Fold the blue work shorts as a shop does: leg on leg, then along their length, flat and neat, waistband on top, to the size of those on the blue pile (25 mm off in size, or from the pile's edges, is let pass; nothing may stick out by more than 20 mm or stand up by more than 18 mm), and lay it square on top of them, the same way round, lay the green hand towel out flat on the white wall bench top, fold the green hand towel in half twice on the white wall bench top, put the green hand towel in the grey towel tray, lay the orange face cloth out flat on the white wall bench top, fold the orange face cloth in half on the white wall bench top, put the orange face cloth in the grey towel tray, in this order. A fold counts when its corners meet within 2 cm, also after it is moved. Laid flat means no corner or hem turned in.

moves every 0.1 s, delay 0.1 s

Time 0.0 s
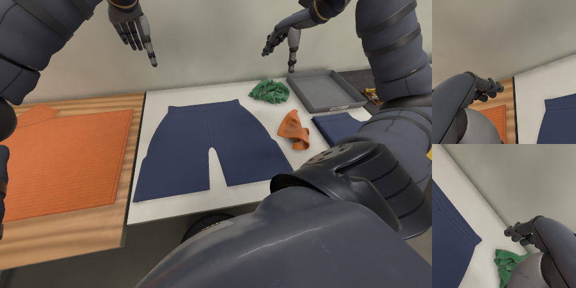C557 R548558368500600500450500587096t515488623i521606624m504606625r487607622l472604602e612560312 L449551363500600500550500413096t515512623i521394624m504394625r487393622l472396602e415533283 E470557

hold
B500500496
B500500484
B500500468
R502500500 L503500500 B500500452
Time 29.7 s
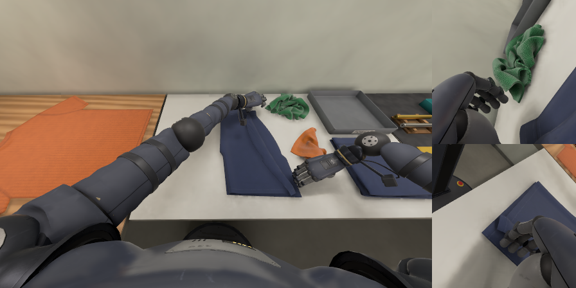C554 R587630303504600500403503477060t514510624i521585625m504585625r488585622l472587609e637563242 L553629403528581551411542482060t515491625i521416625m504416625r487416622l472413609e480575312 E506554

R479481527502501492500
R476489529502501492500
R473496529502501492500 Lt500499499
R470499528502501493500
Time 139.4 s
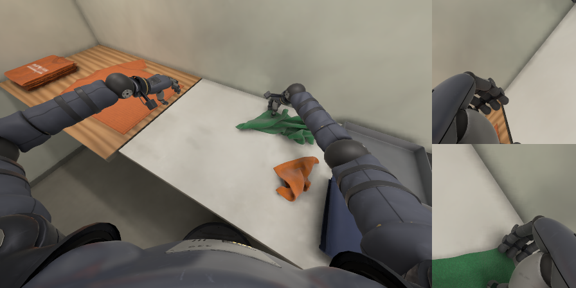C554 R576636404500600501502499600040t515519624i521574625m504574626r487575621l472577609e587583300 L451597384508591542436537433054t515488624i521419625m504418625r487418621l473416610e378563289 E506554

R500503500
Ri500501500
hold
Rm500500499
hold
R500503500
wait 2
Rt500505499i500498499r500494500l500494500
R501504499t501517497i500492499m500497500
R501504498t503528492i500485497m500494499
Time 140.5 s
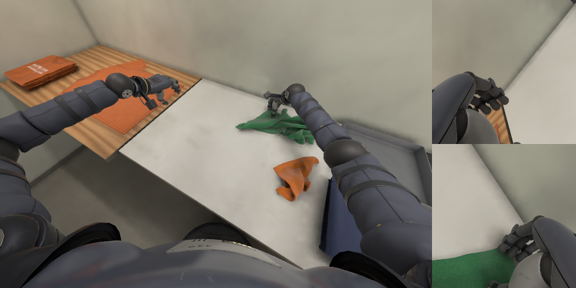C554 R576636404500600501502499600038t515521624i521573625m504574624r487573621l472575609e587583300 L451597384508591542436537433054t515488624i521419625m504418625r487418621l473416610e378563289 E506554

Rt504533488i500482496m500491498r500498500l500498500
R500503498t503526490i499484496m500490498r500496500l500496500
R500502498t501514495i499489497m500492499r500495500l500494500
R500503498t501510496i499488496m500493499r500494500l501494500
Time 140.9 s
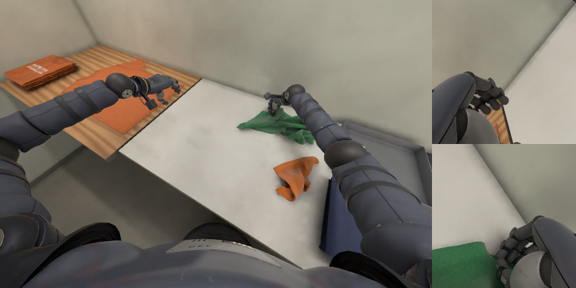C554 R576636403500600502502498600000t517550616i521561623m504564623r487568621l472570609e588584299 L451597384508591542436537433054t515488624i521419625m504418625r487418621l473416610e377563289 E506554

R501503498t501508497i500487496m500495500r500494500l501494500
R501504497t502510496i500486496m500495500r500494500l500495500
Rt501509496l500496500
R501504497t502512494i500487496m500495499r500496500l500496500
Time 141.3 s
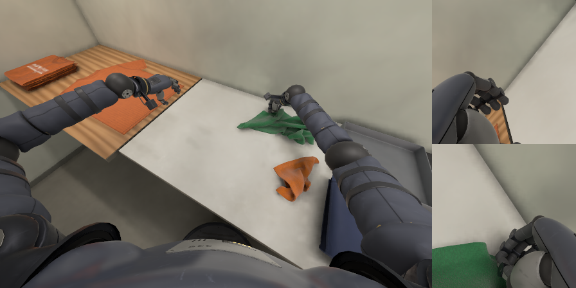C554 R576637403500600502502498600000t516552617i521556623m504558623r487560622l472563609e589585299 L451597384508591542436537433054t515488624i521419625m504418625r487418621l473416610e378563289 E506554

Rt502510495m500496499r500497500l500496500
R501505497t503513494i499486495m500496499r500497500
Rt503514493i498485494m500496499r500497500l500497500
R500505497t502509497i498488496m500497500r500497500
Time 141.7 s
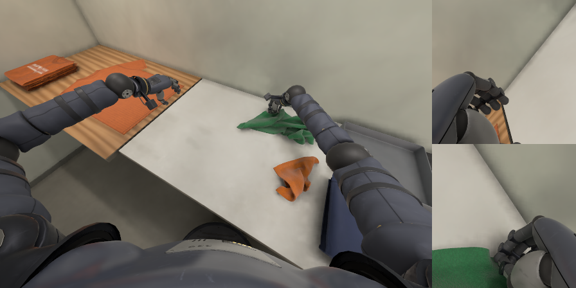C554 R576636402500600502502498600000t515552617i521556624m504556622r487557622l472558609e589585298 L451597384508591542436537433054t515488624i521419625m504418625r487418621l473416610e378563289 E506554

Rt500488507i500499501m500500502r500495500l500495500
Rt500489507m500499502r500495500l500494500
R501506498t500491506i500497501m500498502r500495500
Rt500498503i500496500m500497501r500495500l501495500
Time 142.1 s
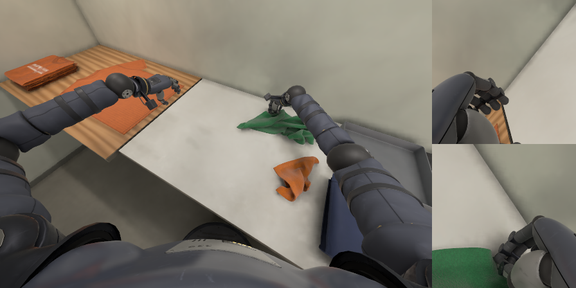C554 R576636402500600502502498600000t515544623i521556625m504555624r487551622l472553609e590585298 L451597384508591542436537433054t515488624i521419625m504418625r487418621l473416610e378563289 E506554

Rt500502501i500495500m500496501
Rt501503500i500494499m500495500
Ri500494499m500495500
Ri500493498m500495499
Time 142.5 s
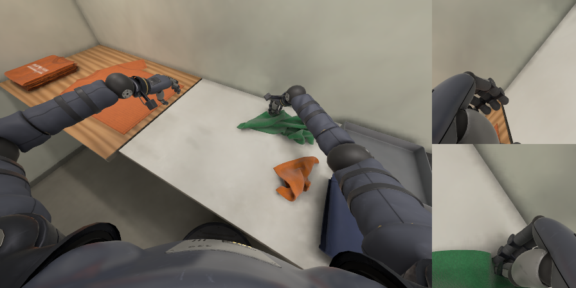C554 R576636402500600502502498600000t514544625i521554626m504551626r487547622l473549610e590585298 L451597384508590542436537433054t515488624i521419625m504418625r487418621l473416610e378563289 E506554

Rt501507498i499494498m500498499
R501501498t501505498i499496498m500500499r500501500l499502500
R501494498t501502499i499498499m500501500r500503500l499503500
R501490499500502500500t501490500i500507500m500510500r500512500l499513500
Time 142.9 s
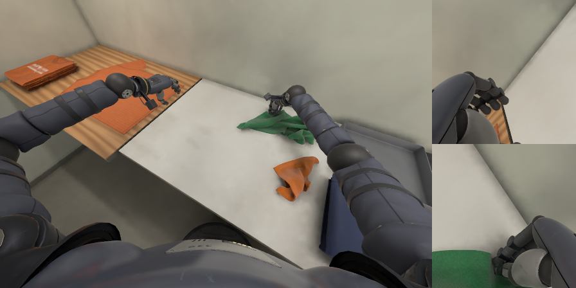C554 R576635401500600501502499600000t514544625i521553626m504550625r487548622l472550609e591585297 L451597384508591542436537433054t515488624i521419625m504418625r487418621l473416610e378563289 E506554

R501488500501504500500t501495500i500502500m500502500r500506500l500508500
R500491499500506500500t500490500i500507500m500509500r500510500l500508500
R498493498500506500500t500495500i500504500m500503500r500502500l501503500
R497494497501506500500t500491500i500508500m501509500r500509500l500507500
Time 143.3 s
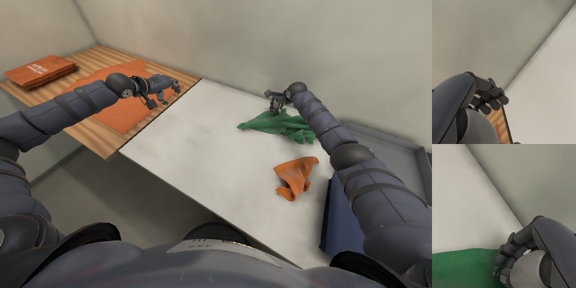C554 R576631401500600502509498600006t515536625i521558626m503557625r487557622l472560609e591584297 L451597384508591542436537433054t515488624i521419625m504418625r487418621l473416610e377563289 E506554

R498495496501507500500t500496500i500504500m500504500r500503500l500504500
R498494495501507500500t500493500i500507500m500508500r500509500l500508500
R497494495500507500500t500499500i500502500m500503500r500501500l500501500
R496495495500507500500t500492500i500508500m500508500r500509500l501509500
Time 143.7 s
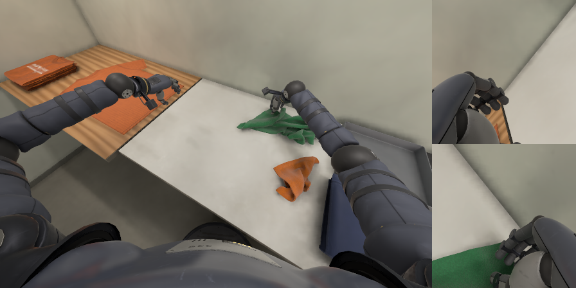C554 R575629399501600503518497598021t515529625i521565626m504565625r487565622l472567610e592585296 L451597384508591542436537433054t515488624i521419625m504418625r487418621l473416610e377563289 E506554

R496495495500507500500t500485500i500514500m500514500r500514500l500514500
R498496496t500481500i500518500m500515500l500516500
R499498498500502500500m500513500r500512500l501511500
Rr500508500l501506499
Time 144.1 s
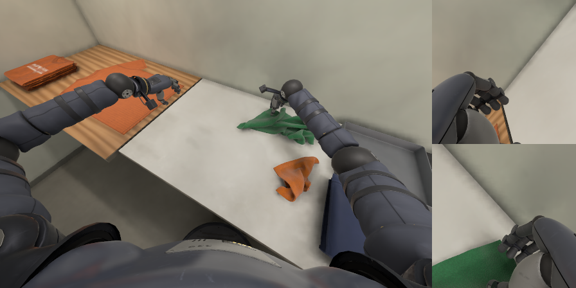C554 R574627397501600503526497596051t515514625i521581626m504579626r487578622l472581610e593586296 L451597384508591542436537433054t515488624i521419625m504418625r487418621l473416610e378563289 E506554

Ri500502499l500504499
hold
R500504502500502500500
R500509505501504499500t500501500i500499500
